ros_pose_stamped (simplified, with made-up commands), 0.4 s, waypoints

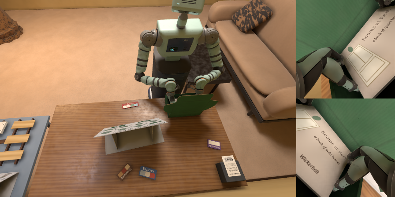R 457 -77 808, 1 -1 -100, 100 9 1, 52, tips 8 -8 103, 17 35 54, 2 79 104. L 456 117 809, 3 1 -100, -100 8 -3, 52, tips 11 7 103, 17 -35 53, 2 -79 106. Base. Camera 977 -334 1769, -54 7 -84, 10 100 2
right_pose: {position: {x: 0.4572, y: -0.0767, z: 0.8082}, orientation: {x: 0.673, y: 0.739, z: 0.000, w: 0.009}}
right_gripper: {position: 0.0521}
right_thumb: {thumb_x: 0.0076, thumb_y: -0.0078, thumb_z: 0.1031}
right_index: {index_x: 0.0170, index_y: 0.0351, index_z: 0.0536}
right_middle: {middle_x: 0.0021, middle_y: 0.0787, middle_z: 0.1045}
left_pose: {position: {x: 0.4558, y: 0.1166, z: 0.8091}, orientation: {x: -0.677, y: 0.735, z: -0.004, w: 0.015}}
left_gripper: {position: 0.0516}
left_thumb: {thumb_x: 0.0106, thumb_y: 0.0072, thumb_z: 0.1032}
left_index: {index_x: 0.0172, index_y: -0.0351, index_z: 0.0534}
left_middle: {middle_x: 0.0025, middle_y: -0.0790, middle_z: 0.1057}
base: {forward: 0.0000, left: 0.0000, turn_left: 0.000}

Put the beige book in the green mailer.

right_pose: {position: {x: 0.4552, y: -0.0675, z: 0.7834}, orientation: {x: 0.668, y: 0.744, z: 0.006, w: 0.006}}
right_gripper: {position: 0.0375}
right_thumb: {thumb_x: 0.0229, thumb_y: -0.0037, thumb_z: 0.1046}
right_index: {index_x: 0.0170, index_y: 0.0351, index_z: 0.0535}
right_middle: {middle_x: 0.0097, middle_y: 0.0759, middle_z: 0.1041}
left_pose: {position: {x: 0.4545, y: 0.1090, z: 0.7844}, orientation: {x: -0.677, y: 0.736, z: -0.008, w: 0.010}}
left_gripper: {position: 0.0484}
left_thumb: {thumb_x: 0.0301, thumb_y: 0.0040, thumb_z: 0.1035}
left_index: {index_x: 0.0169, index_y: -0.0353, index_z: 0.0531}
left_middle: {middle_x: 0.0088, middle_y: -0.0781, middle_z: 0.1057}
base: {forward: -0.0001, left: 0.0003, turn_left: 0.000}
